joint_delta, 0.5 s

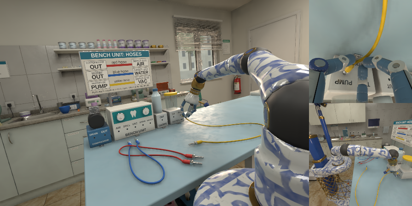R joints 56 69 65 59 -41 62 -97, 672 -243 61, 35 24 -91, 0 97 26, 12, tips 0 -19 145, 10 8 143, -7 9 144. Torso joints 496. Base. Camera -29 306 299, 89 -43 -16, -45 -88 -12

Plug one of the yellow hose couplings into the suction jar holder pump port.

R478511499470505512493511t500499502i507502503m490501502 B500500500
